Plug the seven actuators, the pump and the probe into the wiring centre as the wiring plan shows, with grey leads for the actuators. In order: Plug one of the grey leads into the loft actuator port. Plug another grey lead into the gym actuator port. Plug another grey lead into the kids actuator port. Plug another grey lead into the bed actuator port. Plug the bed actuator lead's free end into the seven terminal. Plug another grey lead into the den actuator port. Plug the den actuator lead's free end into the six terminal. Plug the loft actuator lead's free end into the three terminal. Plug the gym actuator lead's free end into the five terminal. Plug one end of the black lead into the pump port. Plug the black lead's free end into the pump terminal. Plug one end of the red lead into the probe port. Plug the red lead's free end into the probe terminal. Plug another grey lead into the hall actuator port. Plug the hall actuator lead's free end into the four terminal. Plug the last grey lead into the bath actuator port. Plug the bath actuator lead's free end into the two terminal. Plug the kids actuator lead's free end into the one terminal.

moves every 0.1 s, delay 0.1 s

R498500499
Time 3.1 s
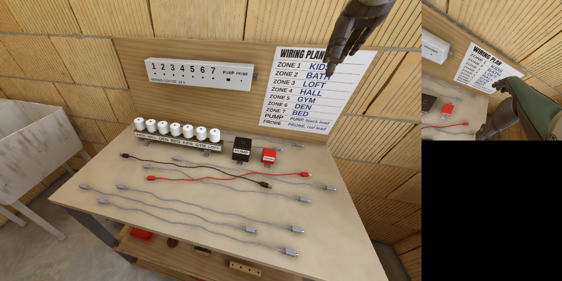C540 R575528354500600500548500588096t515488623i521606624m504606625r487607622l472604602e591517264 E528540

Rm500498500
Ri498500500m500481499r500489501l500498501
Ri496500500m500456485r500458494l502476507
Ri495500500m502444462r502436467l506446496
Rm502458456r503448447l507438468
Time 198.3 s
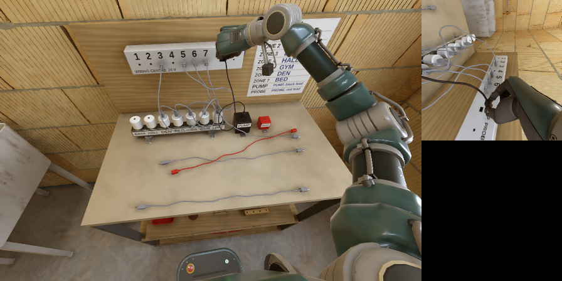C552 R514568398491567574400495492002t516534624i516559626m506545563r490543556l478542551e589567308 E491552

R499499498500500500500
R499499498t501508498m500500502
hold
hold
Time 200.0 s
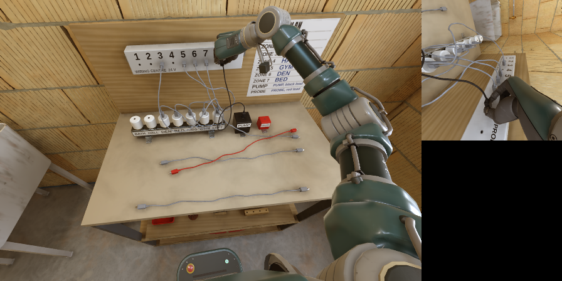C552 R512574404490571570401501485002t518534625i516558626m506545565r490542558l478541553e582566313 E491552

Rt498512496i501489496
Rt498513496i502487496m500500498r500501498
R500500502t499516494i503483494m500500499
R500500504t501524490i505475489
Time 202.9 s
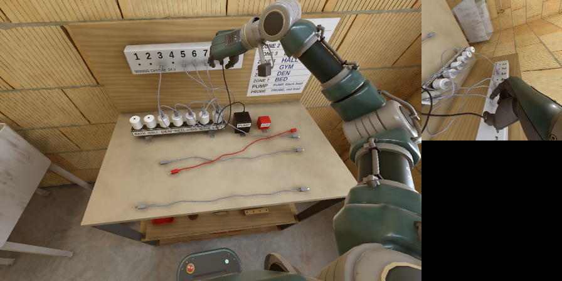C552 R509569378494582557401488505018t515524624i515570626m507543574r490540566l479539560e593565306 E491552

R487508462487512508500
R488513464487512508500
R488516466487513508500
R488519467487513508500
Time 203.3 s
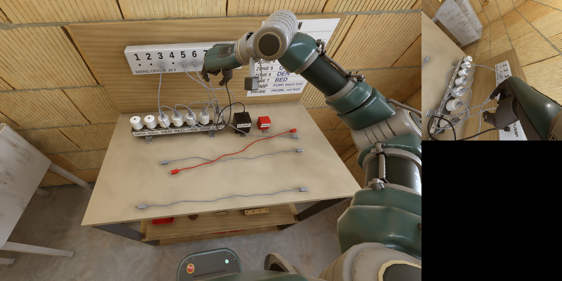C552 R504574363492590543406480526017t515525624i515570626m507543574r490540566l478539560e596567303 E491552

R488522469487512508500
R489524470487512508500
R490527471487513507500
R490529471487513507500
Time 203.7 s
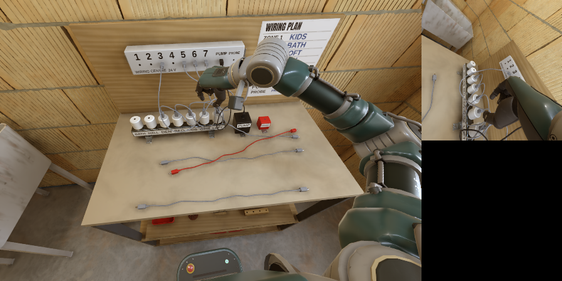C552 R499584350488595527415476546017t515525624i515570626m507543574r490540566l478539560e598572300 E491552

R489530472487512508500
R488530473487512508500
R488530475487513508500
R486530476487513508500e498517495
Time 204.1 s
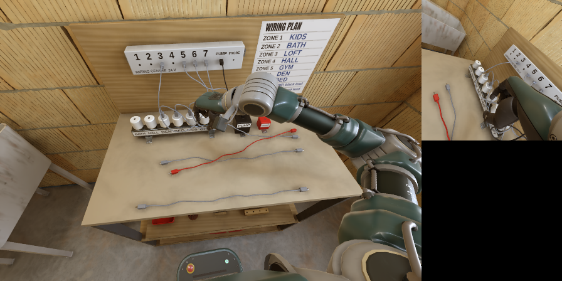C552 R494599338479597510429478567017t515525624i515570626m507543574r490540566l478539560e598579297 E491552

R484530477487512508500
R482529478488512507500
R480529481488513507500
R476527484487513508500
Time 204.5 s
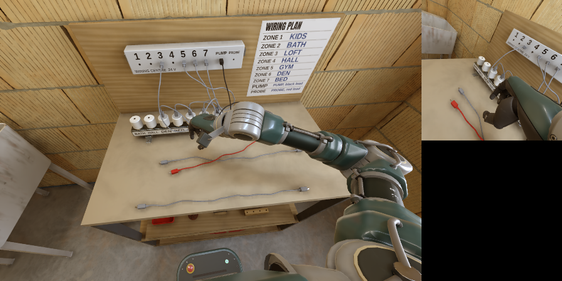C552 R486611329469595497445484582017t515525624i515570626m507543574r490540566l478539560e595588296 E491552

R472526487487512508500
R469525490488512508500
R467526492488512507500
R468529493489512506500
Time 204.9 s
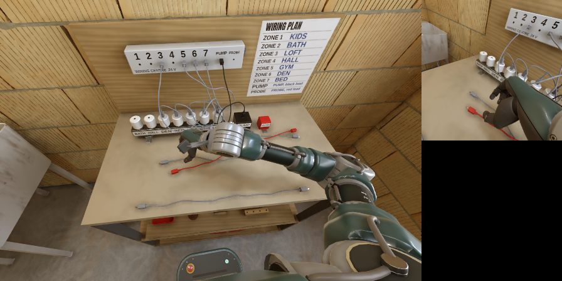C552 R475620325458590488459494591017t515525624i515570626m507543574r490540566l478539560e584601296 E491552

R475534495492509505500
R485537496495505503500
R494534497498502502500e499512488
R498527499
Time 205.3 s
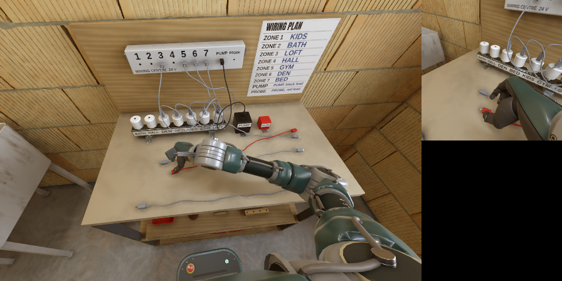C552 R467636324452586484468500595017t515525624i515570626m507543574r490540566l478539560e578610292 E491552

R499515499
hold
hold
hold
R500506499500500499500t500504500i500495500
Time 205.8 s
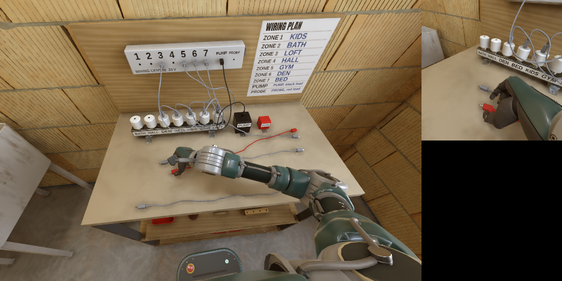C552 R467638324452586484468500595017t515525624i515570626m507543574r490540566l478539560e579611290 E491552

R501512499t500505500i501494500
R500513498t500505500i501493500
R500510499t500505500i501493500
R499505499t500504500i500494500
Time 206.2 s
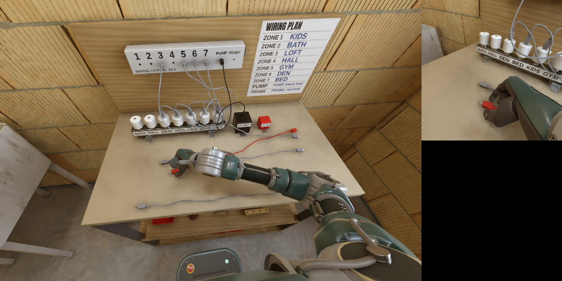C552 R468642324453587484468500595009t515529625i515564626m507544574r490540566l478539560e579613289 E491552

Rt499505500i500493500
Rt499506500i500493500
Rt499505499i501492499
Ri501494498
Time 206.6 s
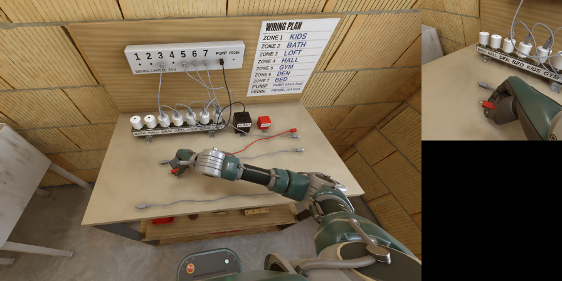C552 R467642324452586484468499595004t516533625i515559627m507544574r490540566l478539560e579613289 E491552

Rt500510497i502488496m500500499r500500498l500501498
R500502497t501516494i503482493m500500497r500500497l501500497
R500490497t501518494i503482493l501501497
R501475499m500500497r500500497l501501497
